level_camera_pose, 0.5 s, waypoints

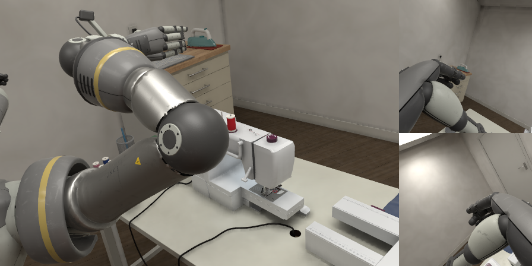R -98 151 803, 27 20 94, 96 -16 -24, 78, tips 13 -10 103, 16 89 104, 3 71 103, -11 76 103, -23 82 89. L -586 262 971, 84 40 37, 23 35 -91, 81, tips 13 10 103, 18 -89 104, 3 -89 105, -11 -90 102, -24 -88 86. Camera 808, -6 44 90, 99 13 0
R476538451527520594596484476078t500500500i500500500m500500500r500500500l500500500 L353565493584540537523535409081t500500500i500500500m500500500r500500500l500500500

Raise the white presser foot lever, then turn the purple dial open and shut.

R476538451527520594596484476061i497500500m502465461r502457456l505450462
